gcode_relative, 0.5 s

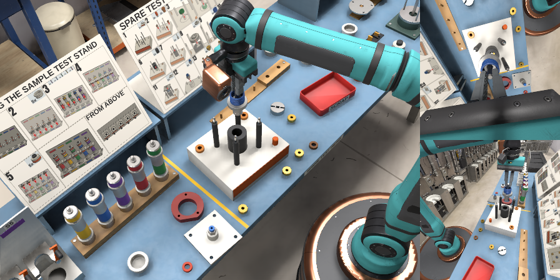R 554 53 310, 0 -1 -100, -95 33 0, 11. Camera 134 782 1216, 35 -49 -80, -86 -50 -7

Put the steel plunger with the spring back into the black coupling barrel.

G91 G1 X0.0 Y2.1 Z-5.6 A0.0 B0.0 C0.0 S0.0
